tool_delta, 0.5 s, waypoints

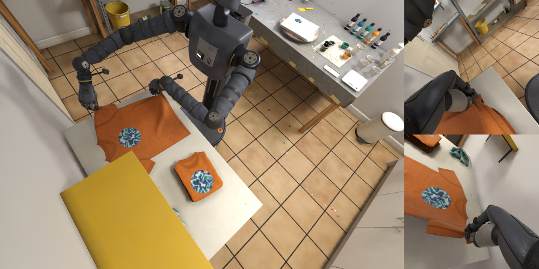R -458 890 577, -4 100 -7, 22 -5 -97, 0, tips 16 40 125, 23 51 126, 7 50 126, -12 47 122, -27 49 110. L -142 917 739, -2 100 2, 63 2 -77, 0, tips 14 -46 124, 22 -54 127, 3 -50 127, -12 -47 122, -28 -49 110. Base. Camera 1040, 12 89 45, 99 -13 0

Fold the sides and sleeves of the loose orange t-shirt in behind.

R509497434499494491501t504540477i495475488m498488493r500500500l500500500 L514487452502501500501t507465478i497526488m502514492r500499500l501500500 B500500500
